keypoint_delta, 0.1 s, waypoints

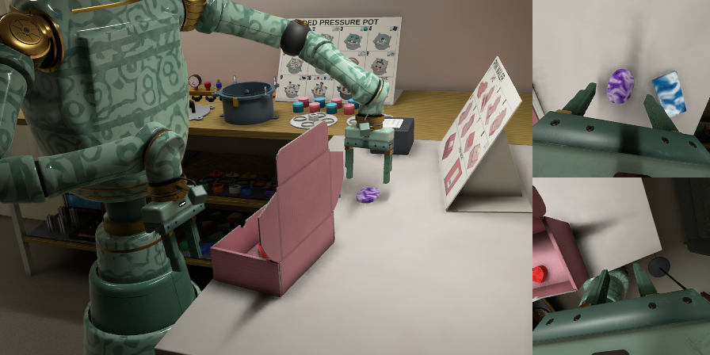R -191 581 1045, 12 99 -8, -53 -1 -85, 42. L 200 643 1505, -7 99 -12, -87 0 49, 85. Base. Camera 1480, -3 38 92, 100 8 0

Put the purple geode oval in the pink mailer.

R501500500 L497530499501499505498499499 B500500500
